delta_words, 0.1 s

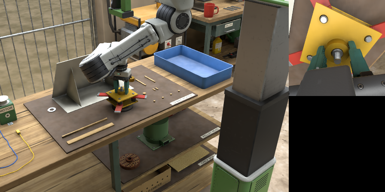R -123 800 1439, 0 100 0, 95 0 -30, 44. Base. Camera 903, 0 50 87, 100 1 0

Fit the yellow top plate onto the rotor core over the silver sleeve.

R right 0 tipaway 0 open 14
